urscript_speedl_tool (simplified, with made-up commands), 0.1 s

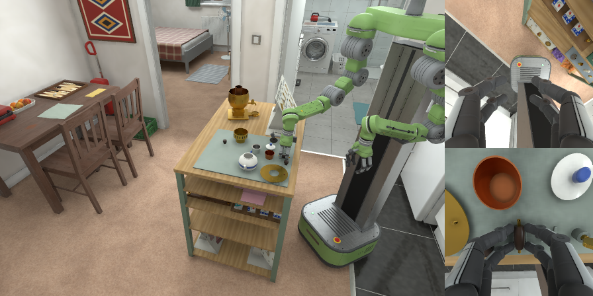R 340 908 1183, 0 100 0, 32 0 95, 15, tips 18 -15 146, 18 16 147, -18 17 147, -18 -16 147. L 666 860 1016, 0 100 0, -39 0 92, 40, tips 18 28 146, 18 -28 146, -18 -28 146, -18 28 146. Base. Camera 1794, -1 58 81, 100 2 0

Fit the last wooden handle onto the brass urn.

right: speedl(in_tool([0.000, 0.000, 0.000, 0.00, 0.00, 0.00]), a=5)
right: rq_move(255)
right: set_thumb([0.000, 0.015, -0.008])
right: set_index([0.000, -0.006, -0.012])
right: set_middle([0.000, -0.012, -0.013])
right: set_ring([0.000, 0.004, -0.014])
left: speedl(in_tool([0.000, 0.000, 0.000, 0.00, 0.00, 0.00]), a=5)
left: rq_move(174)
left: set_thumb([0.000, 0.000, 0.000])
left: set_index([0.000, 0.000, 0.000])
left: set_middle([0.000, 0.000, 0.000])
left: set_ring([0.000, 0.000, 0.000])
set_base([0.000, 0.000, 0.00])
